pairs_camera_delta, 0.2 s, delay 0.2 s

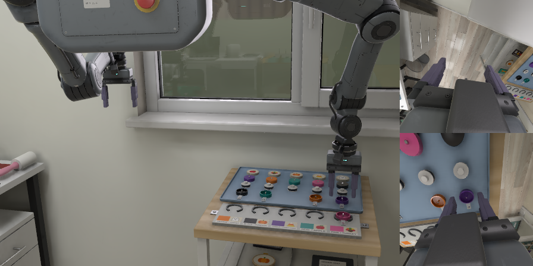R 423 175 1367, 4 96 27, 96 4 -29, 52. L -280 -104 1623, 4 96 27, 99 0 -13, 94. Base. Camera 586, -4 -96 -27

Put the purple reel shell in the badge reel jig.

R: position x=+1 y=+12 z=+3 grip=-20 | base forward=+0 left=+0 turn_left=+0.0
